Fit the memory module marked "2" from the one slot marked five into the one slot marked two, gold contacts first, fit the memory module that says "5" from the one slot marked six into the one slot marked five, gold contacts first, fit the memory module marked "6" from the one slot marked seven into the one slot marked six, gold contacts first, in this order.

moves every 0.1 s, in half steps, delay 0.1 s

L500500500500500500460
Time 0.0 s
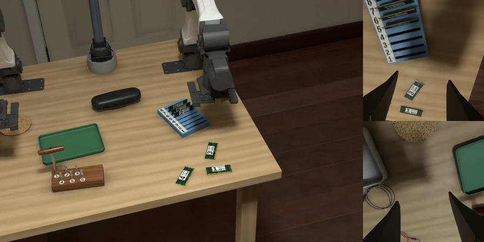C539 R367767576501600501599499514075 L512770598499600500599501516075

L495498503499508498460
L488494508498520497460
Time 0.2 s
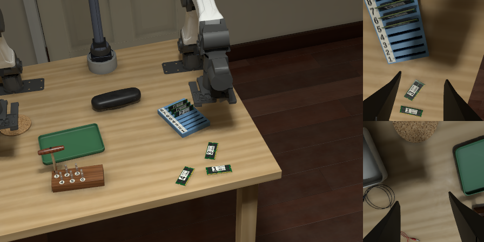C539 R367767576501600501599499514075 L512770598499600500599501515056

L478490514495542496469
L468490524495568496500
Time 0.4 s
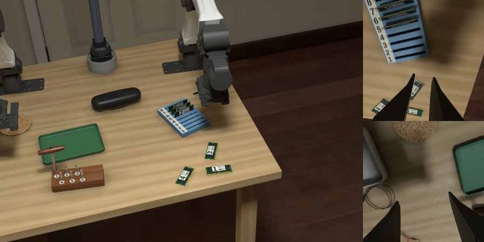C539 R367767576501600501599499514075 L511770598499600501599501512014

L456488527494588494500
L450488526491600494500
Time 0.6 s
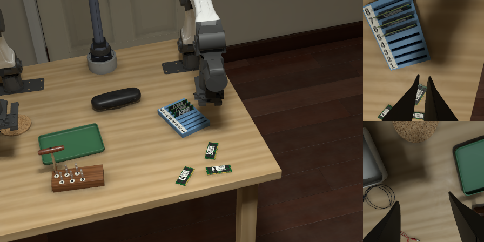C539 R367767576501600501599499514075 L509771600499600501600501502014

L450494522488604493500
L451506520488604493500
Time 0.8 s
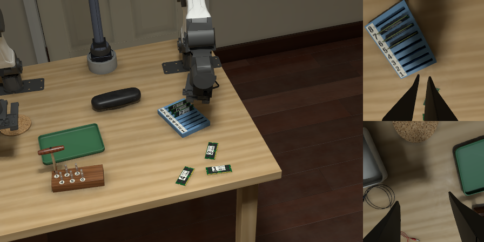C539 R367767576501600501599499514075 L505770602499600500598501482014

L453518519488602493500
L452528515488602493500
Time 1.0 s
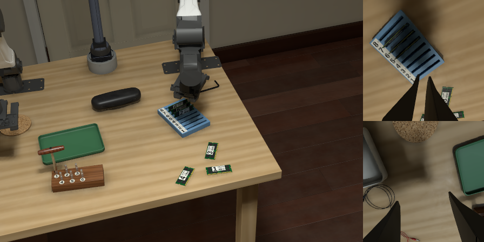C539 R367767576501600501599499514075 L501770604500600500592500462014

L455532511487598494500
L457536507487590494500
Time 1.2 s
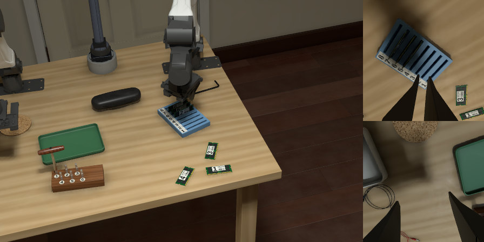C539 R367767576501600501599499514075 L497772607500600499582499443014

L464532504487576494500
L473524503488560496500
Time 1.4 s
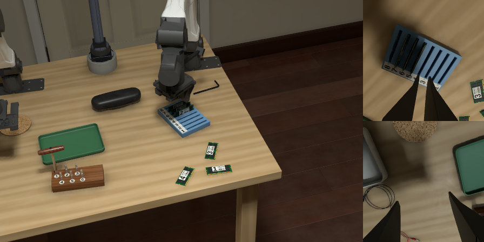C539 R367767576501600501599499514075 L493776609500600498567498426014

L481516501491542497500
L490508499
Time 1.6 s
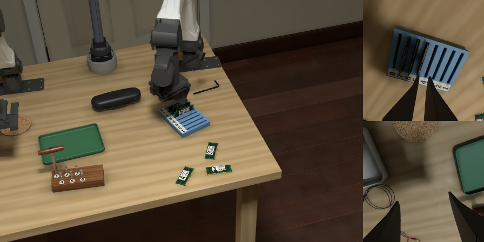C539 R367767576501600501599499514075 L491778610501600498560498420014

L497502499493516497500
L501498502
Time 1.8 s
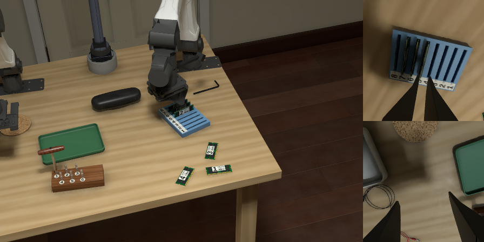C539 R367767576501600501599499514075 L490779610501600497555497416014

hold
L501494502496504498500
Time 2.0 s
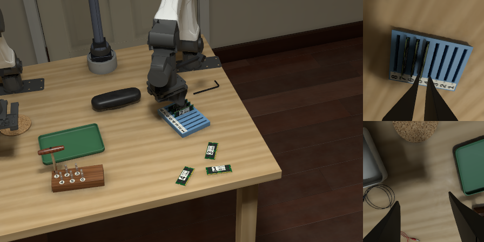C539 R367767576501600501599499514075 L490779610501600497554497416014

hold
hold
L499512503501500497500
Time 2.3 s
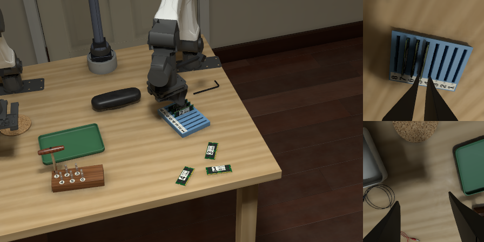C539 R367767576501600501599499514075 L490779610501600497554497416014

L498526504502498496500
L497536502499498496500
L496542501
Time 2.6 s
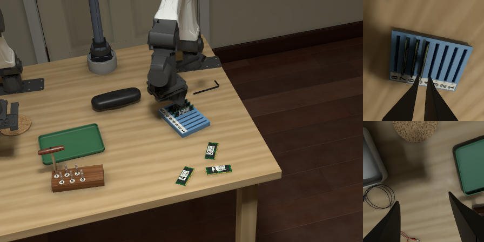C539 R367767576501600501599499514075 L490780610501600496554497416014

L497544502
L498542501
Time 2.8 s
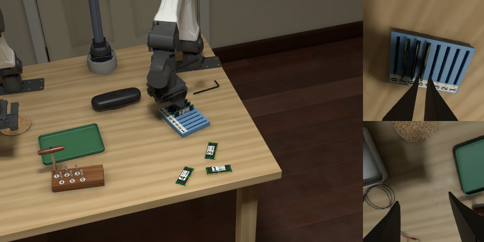C539 R367767576501600501599499514075 L490782611501600497554496416014

L499542498
L499544498
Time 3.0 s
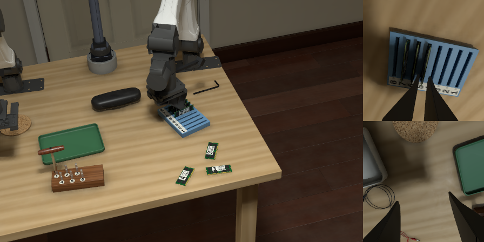C539 R367767576501600501599499514075 L490783611501600496554496416014

L496544498
L496542498
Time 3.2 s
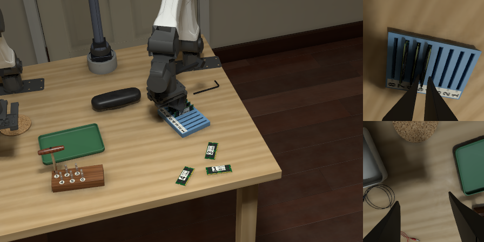C539 R367767576501600501599499514075 L490786611501600496554496416014

L498536501
L502528506502500496500
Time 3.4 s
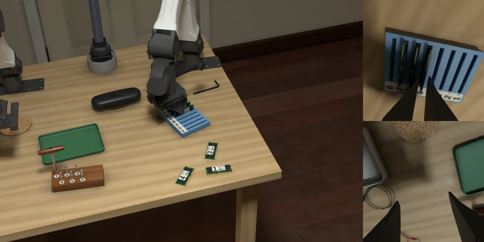C539 R367767576501600501599499514075 L490788610501600496554496416014

hold
hold
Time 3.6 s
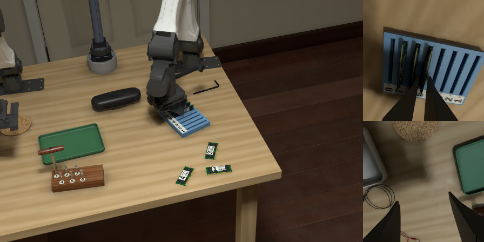C539 R367767576501600501599499514075 L490789611501600496554496416014

L502514506
hold
L502514506502500496486
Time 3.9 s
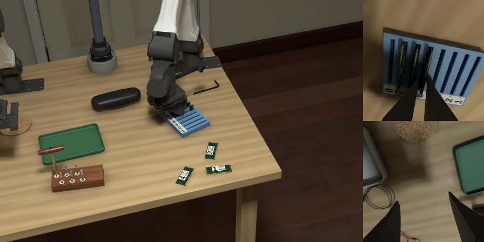C539 R367767576501600501599499514075 L490789611501600496554496416014

hold
hold
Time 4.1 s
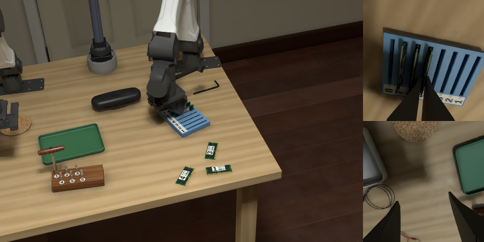C539 R367767576501600501599499514075 L490789611501600496554496416003

hold
hold
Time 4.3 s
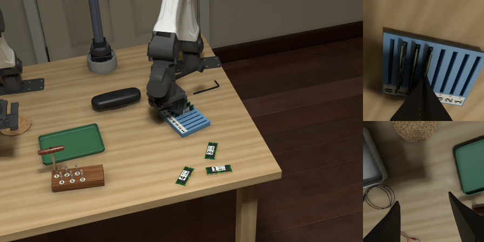C539 R367767576501600501599499514075 L490789610502600496554496416003

hold
L503502508501498497500
L504490509498498497500
L501478502496498498500
L498466494493498500500
L498456494
L500450493494498499500
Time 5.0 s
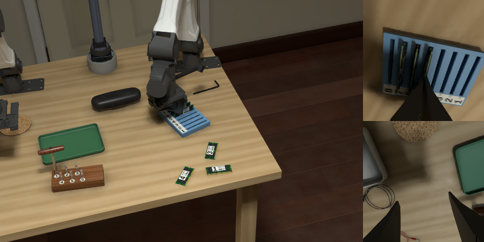C539 R367767576501600501599499514075 L490788611502600496555496416003

L508454487499498498500
L520462479504498495500
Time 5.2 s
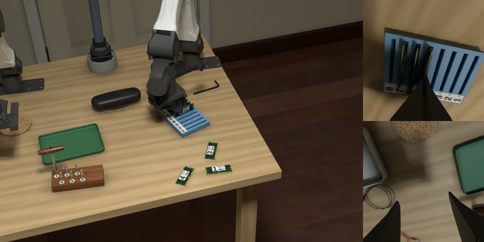C539 R367767576501600501599499514075 L490786610502600495555495416003

L534470468507500496500
L544478454507502496500
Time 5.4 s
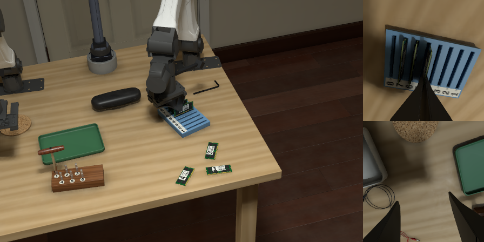C539 R367767576501600501599499514075 L490784609501600495555495417003

L551492447507504496500
L550502445
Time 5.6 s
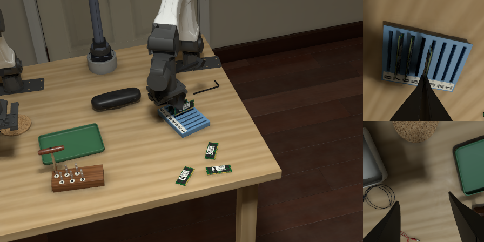C539 R367767576501600501599499514075 L492781606502600495556495417003

L539508450502506496500
L527512458498504497500
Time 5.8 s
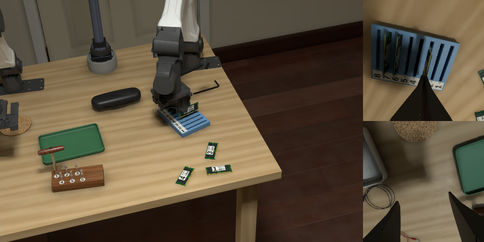C539 R367767576501600501599499514075 L496782602502600496556495417003

L517522474
L512530492501502497500
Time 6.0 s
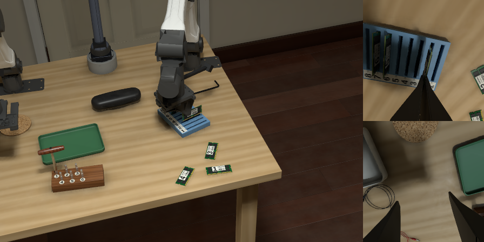C539 R367767576501600501599499514075 L497782600502600496555495417003

L509532499502500496500
L509532506
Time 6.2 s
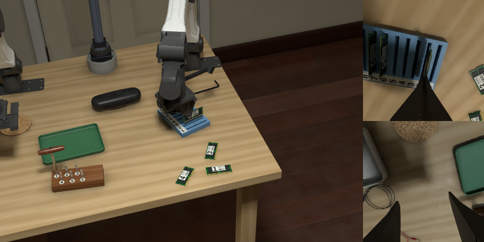C539 R367767576501600501599499514075 L497783599502600495555495417003

hold
hold
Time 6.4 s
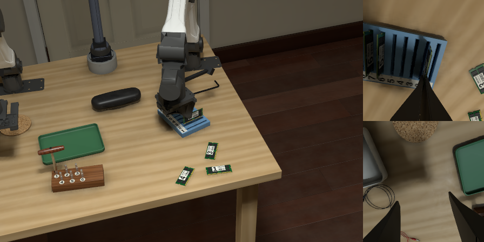C539 R367767576501600501599499514075 L497784599502600495555494417003

hold
L509514503503500498500
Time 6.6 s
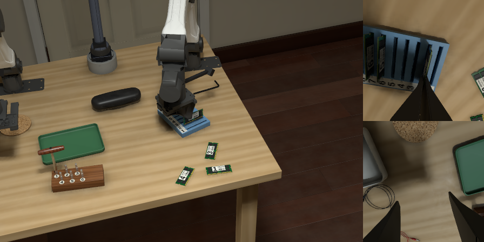C539 R367767576501600501599499514075 L497785600503600496555495417003

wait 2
L509518503
L511520505
L509522503
hold
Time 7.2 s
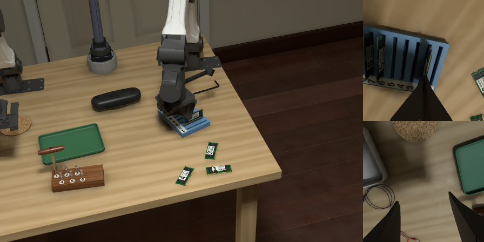C539 R367767576501600501599499514075 L497785600502600496555495417003

L509524503
L509526503
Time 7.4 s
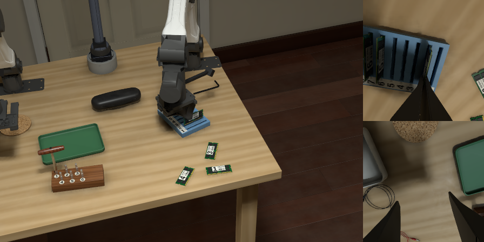C539 R367767576501600501599499514075 L498786600502600496555495417003

L508530504502500496500
L508534504
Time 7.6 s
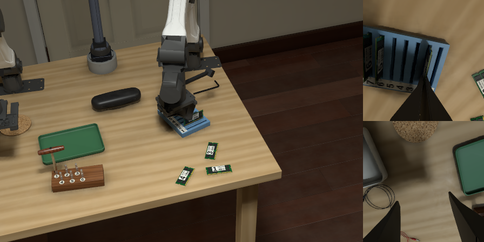C539 R367767576501600501599499514075 L498786600502600496555495417003

L509536503
L509536503
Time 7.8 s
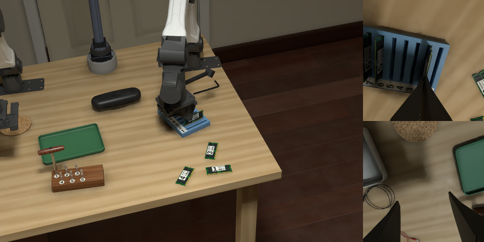C539 R367767576501600501599499514075 L498787600502600495555495417003

L508528502
L509522503
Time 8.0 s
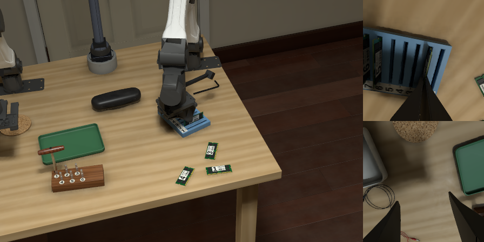C539 R367767576501600501599499514075 L498789600503600496555495417003

hold
hold
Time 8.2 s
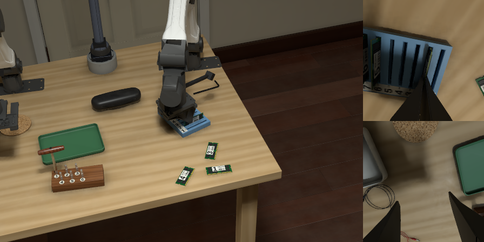C539 R367767576501600501599499514075 L498789600503600496555495417003

L511518505505500497516
hold
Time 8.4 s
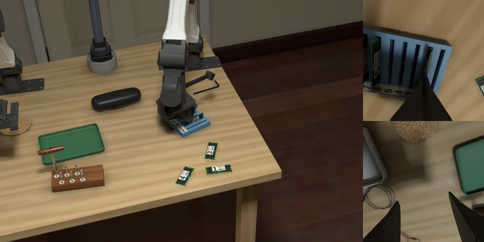C539 R367767576501600501599499514075 L498789600503600496555495417007

hold
L509514503
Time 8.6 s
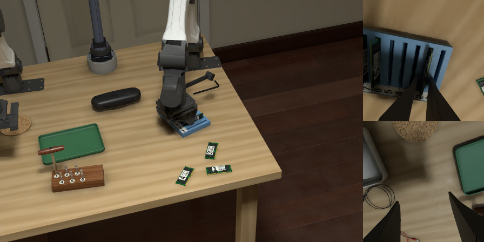C539 R367767576501600501599499514075 L498789600503600496555495417019

L508502497501500497500
L508484487496500498500
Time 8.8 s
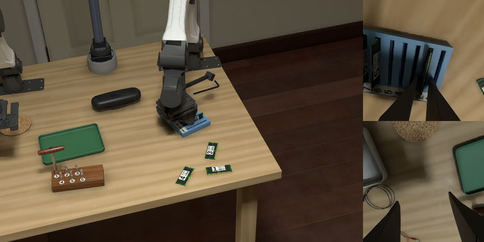C539 R367767576501600501599499514075 L498789600503600496555495417019

L508470483492500498500
L506460484
L507450488
L508440494494500499500
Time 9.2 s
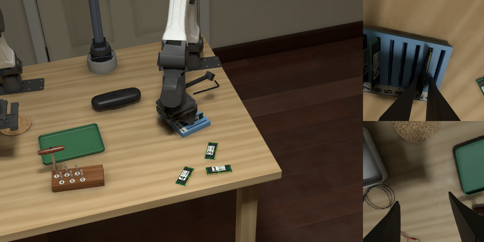C539 R367767576501600501599499514075 L498789600503600496555495417019

L503434505496500498500
L493432514
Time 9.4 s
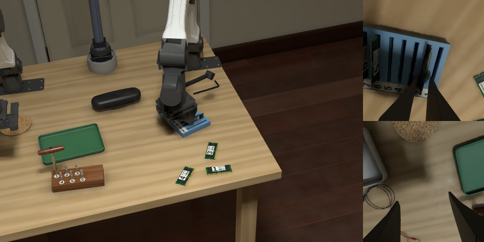C539 R367767576501600501599499514075 L498786599503600495555495417019

L481444529
L468462550497498499500
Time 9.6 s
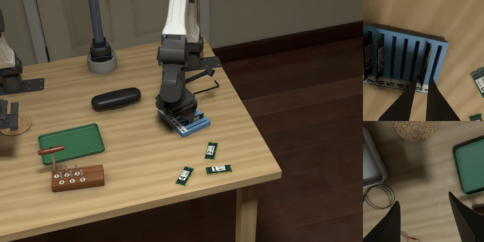C539 R367767576501600501599499514075 L497783600502600495555494417019

L457480565496496501500
L451496581496494501500
